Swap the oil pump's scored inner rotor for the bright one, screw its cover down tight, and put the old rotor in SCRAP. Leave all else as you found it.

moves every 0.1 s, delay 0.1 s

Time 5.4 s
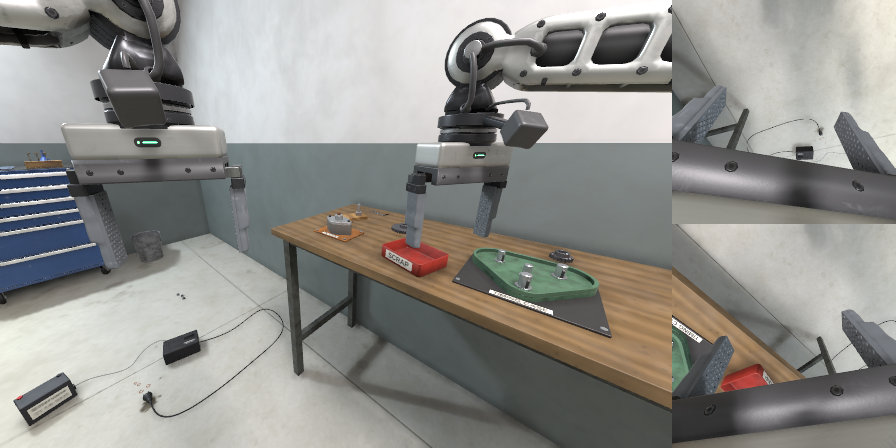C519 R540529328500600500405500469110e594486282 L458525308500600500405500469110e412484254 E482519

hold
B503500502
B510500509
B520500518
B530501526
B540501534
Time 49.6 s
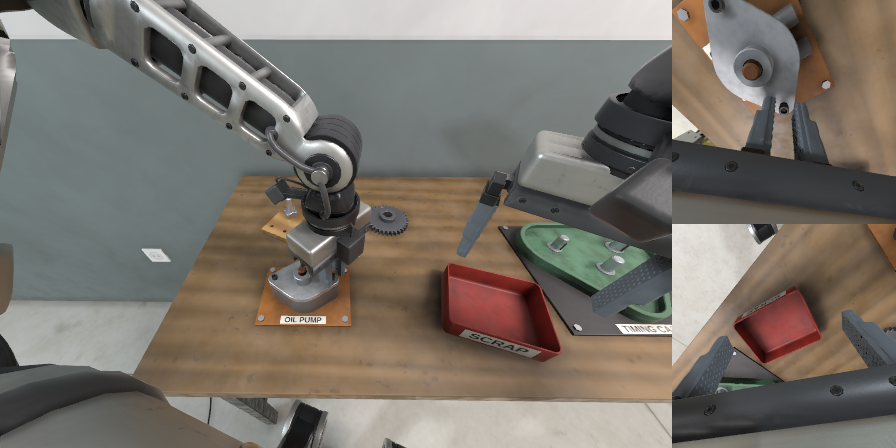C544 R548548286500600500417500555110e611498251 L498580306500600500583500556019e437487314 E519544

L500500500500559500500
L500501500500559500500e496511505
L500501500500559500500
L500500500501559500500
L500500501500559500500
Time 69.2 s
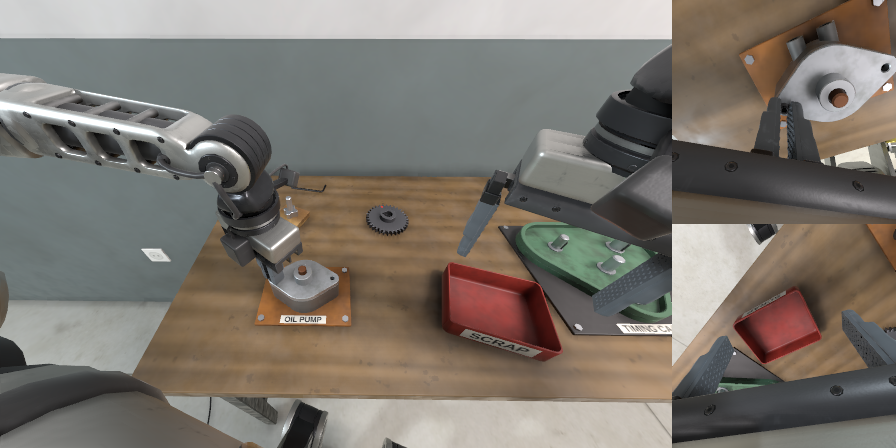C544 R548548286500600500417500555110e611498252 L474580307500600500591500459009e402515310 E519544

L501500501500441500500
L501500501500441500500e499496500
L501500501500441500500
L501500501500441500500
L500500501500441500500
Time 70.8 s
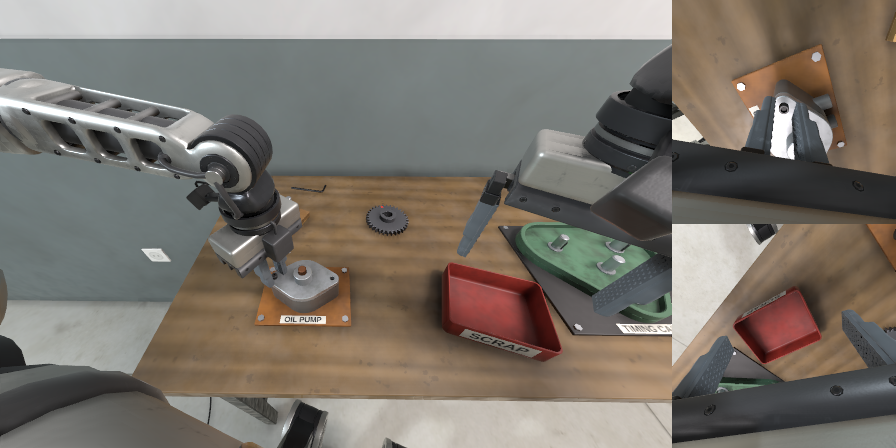C544 R548548286500600500417500555110e611498251 L474580307500600500574500567019e403515310 E519544

L500500500500559500500
L500500500500559500500
L500501500500559500500e500501500
L500500500500559500500
L500500500500559500500
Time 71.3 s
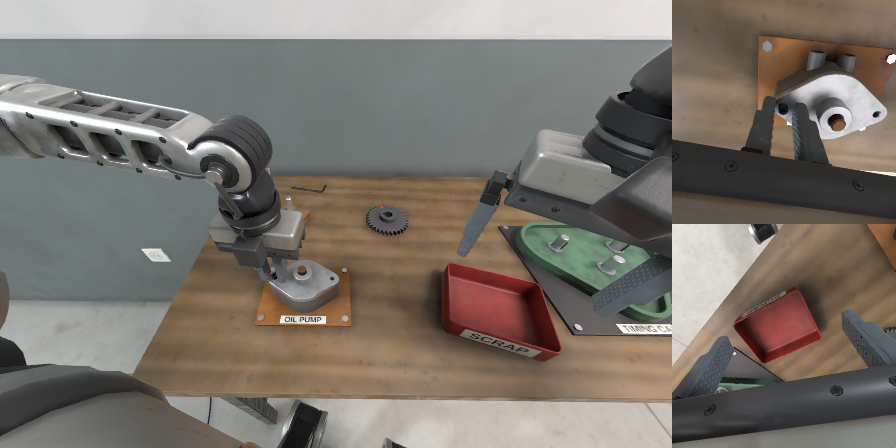C544 R548548286500600500417500555110e611498251 L474580307500600500593500464019e403515310 E519544

L500500500500559500500e500501500
L500500500500559500500
L500500500500559500500
L500500500500559500500e500501500
L500500500500559500500
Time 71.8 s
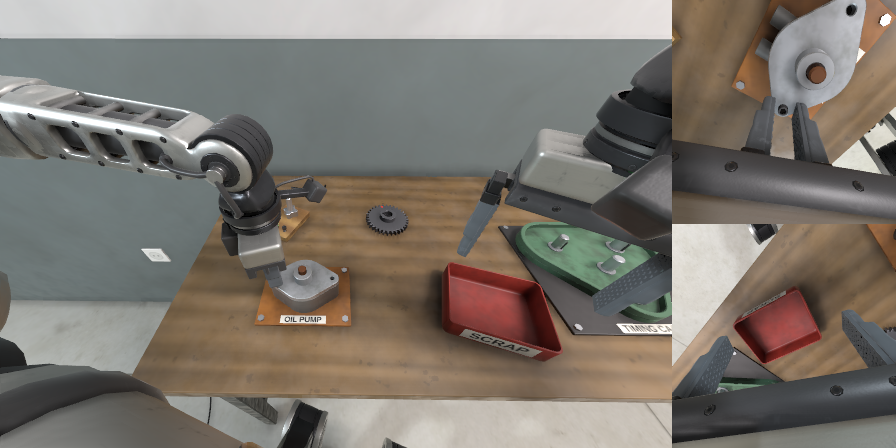C544 R548548286500600500417500555110e611498251 L474580307500600500509500400019e402516311 E519544

L500500500500559500500
L500500500500558500500e499500500
L500500500500558500500
L500500500500559500500
L500501500500559500500e499501500
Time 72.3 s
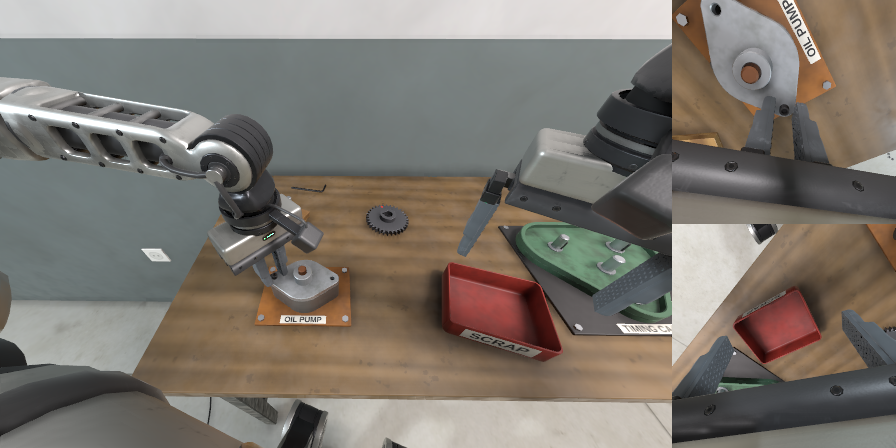C544 R548548286500600500417500555110e611498252 L474580307500600500415500447019e402517311 E519544

L500500500500559500500
L500500500500559500500
L500500500500559500500e500500500
L500500500500559500500
L500500500500559500500
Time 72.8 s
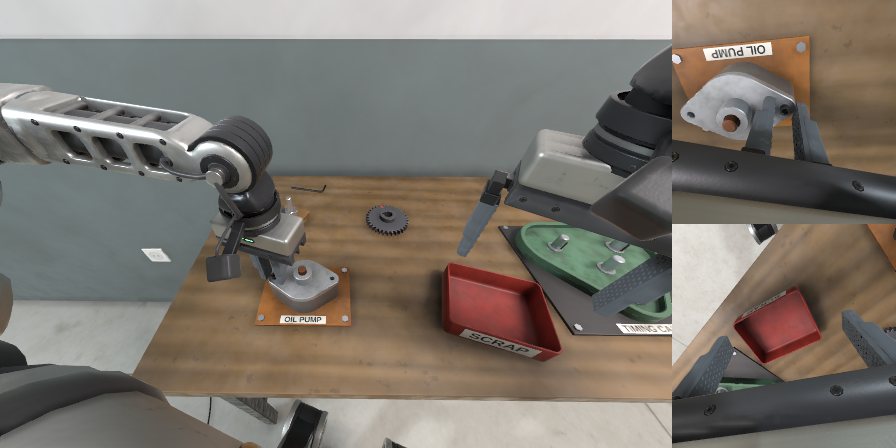C544 R548548286500600500417500555110e611498251 L474580307500600500415500553019e402518311 E519544

L500500500500559500500
L500500500500551500481e500499500
L500500500500510500500
L500500500500466500500
L500500500500445500500
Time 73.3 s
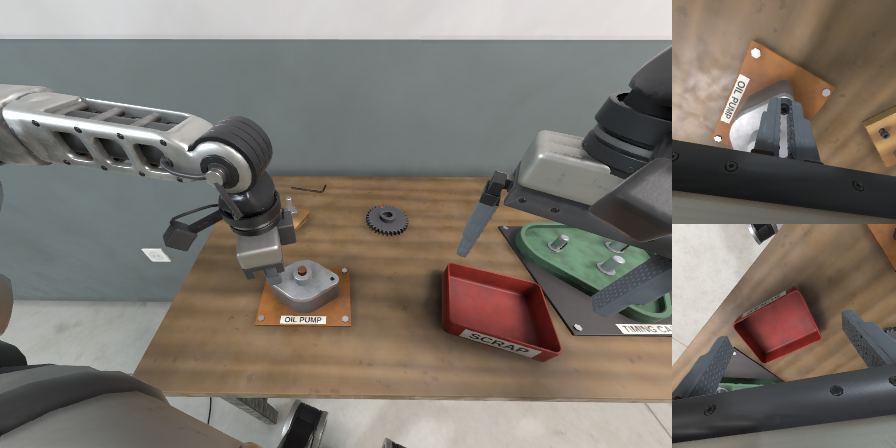C544 R548548286500600500417500555110e611498251 L474580307500600500460500592008e402519311 E519544

L500500500500441500500e502498500
L500500500500441500500
L500500500500441500500
L500500499500441500500e501497500
L501500499500441500500
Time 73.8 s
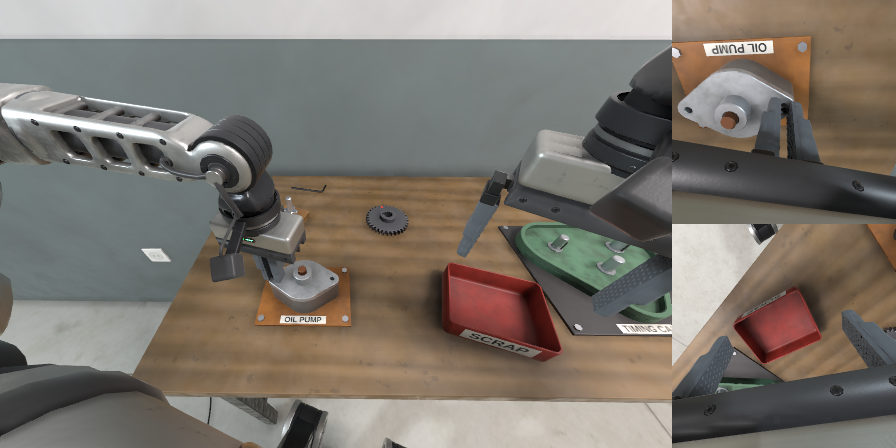C544 R548548286500600500417500555110e611498251 L474580307500600500400500506008e402518311 E519544

L501500499500441500500
L501500499500441499500e499497499
L501500499500441499500
L501500500500442499500
L501500500500442499500
